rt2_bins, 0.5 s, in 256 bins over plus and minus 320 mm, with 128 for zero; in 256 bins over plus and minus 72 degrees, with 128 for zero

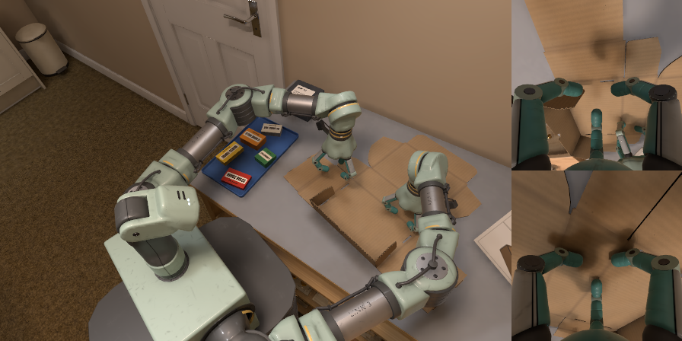R 626 -124 6, 0 4 -100, -100 1 0, 45, tips 0 -30 133, 27 16 133, -26 15 133. L 554 87 84, -6 -4 -100, 92 38 -7, 45, tips 0 31 133, 27 -15 133, -26 -15 133. Base. Camera 62 -367 978, 27 55 -79, 79 -59 -14

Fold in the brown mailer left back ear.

0 128 128 123 128 128 128 195 128 130 127 125 126 126 131 126 126 146 144 105 127 132 152 174 128 128 128 128 128 128 128 128 128 128 128 128
